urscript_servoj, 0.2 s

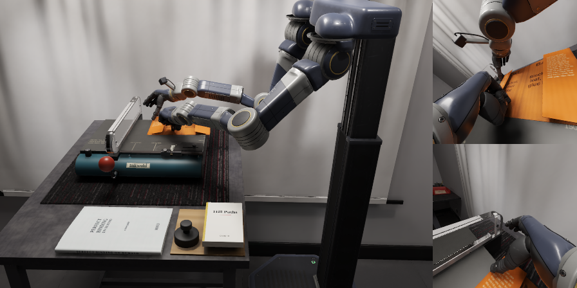R joints -23 33 28 69 -50 -47 79, 690 -240 124, 60 7 -80, 44 -86 25, 96, tips 15 -7 124, 21 106 124, 4 106 125, -13 107 122, -28 104 102. L joints 21 56 -87 68 89 -18 -35, 578 -90 107, 24 -39 -89, -46 76 -46, 0, tips 21 -44 80, 18 -42 122, 6 -44 75, -10 -40 66, -22 -39 60. Torso joints 731. Base. Camera 366 1278 690, 2 -90 -43, -100 -3 0
servoj([-0.4087, 0.5728, 0.4950, 1.2100, -0.8754, -0.8134, 1.3868]) # right
rq_move(0) # right
set_thumb([0.015, -0.007, 0.124]) # right
set_index([0.021, 0.106, 0.124]) # right
set_middle([0.004, 0.106, 0.125]) # right
set_ring([-0.013, 0.107, 0.122]) # right
set_little([-0.028, 0.104, 0.102]) # right
servoj([0.3745, 0.9688, -1.5182, 1.1808, 1.5448, -0.3211, -0.6142]) # left
rq_move(255) # left
set_thumb([0.021, -0.044, 0.080]) # left
set_index([0.018, -0.042, 0.122]) # left
set_middle([0.006, -0.044, 0.075]) # left
set_ring([-0.010, -0.040, 0.066]) # left
set_little([-0.022, -0.039, 0.060]) # left
set_torso([0.731])
set_base([0.000, 0.000, 0.0000])

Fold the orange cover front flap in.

servoj([-0.3958, 0.5973, 0.4909, 1.1689, -0.8867, -0.7975, 1.3927]) # right
servoj([0.3693, 0.9638, -1.5181, 1.1684, 1.5494, -0.3229, -0.6272]) # left
set_thumb([0.022, -0.045, 0.081]) # left
set_index([0.018, -0.039, 0.121]) # left
